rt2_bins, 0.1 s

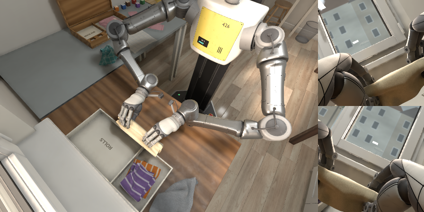R 714 -49 115, 68 24 -70, 72 0 69, 9, tips 17 40 133, 25 65 135, 7 65 135, -11 61 132. L 714 67 114, 67 -24 -70, -72 0 -69, 8, tips 17 -40 133, 25 -65 135, 6 -63 134, -11 -63 131. Base. Camera 911 242 774, -46 -32 -83, -64 77 6

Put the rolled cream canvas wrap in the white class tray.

0 128 128 128 128 128 128 255 128 128 128 128 128 128 128 128 128 128 128 128 128 128 128 128 128 128 255 128 128 128 128 128 128 128 128 128 128 128 128 128 128 128
